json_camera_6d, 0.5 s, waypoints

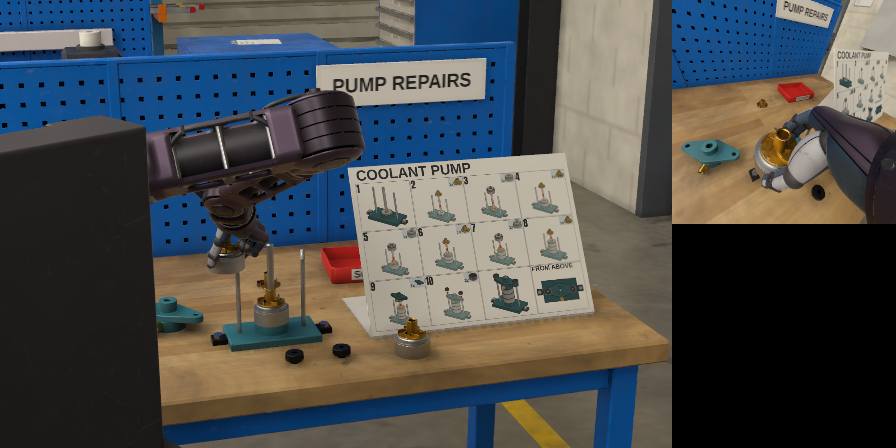R -174 51 1665, -39 74 55, 61 -24 75, 53, tips 12 5 105, 20 70 106, 4 70 105, -9 36 47, -18 35 43. Base. Camera 712, 0 -96 -30
{"arm": {"position": [-0.174, 0.051, 1.665], "rotation": [-0.691, -0.628, 0.358, 0.611, -0.242, 0.754], "gripper": 0.053, "thumb": [0.012, 0.005, 0.105], "index": [0.020, 0.070, 0.106], "middle": [0.004, 0.070, 0.105], "ring": [-0.009, 0.036, 0.047], "little": [-0.018, 0.035, 0.043]}, "base": [0.000, 0.000, 0.000]}

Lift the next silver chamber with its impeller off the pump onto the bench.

{"arm": {"position": [-0.210, 0.153, 1.656], "rotation": [-0.866, -0.496, -0.071, 0.092, -0.296, 0.951], "gripper": 0.038, "thumb": [0.014, 0.031, 0.102], "index": [0.019, 0.057, 0.104], "middle": [0.004, 0.058, 0.103], "ring": [-0.009, 0.036, 0.046], "little": [-0.018, 0.035, 0.043]}, "base": [0.000, 0.000, 0.000]}
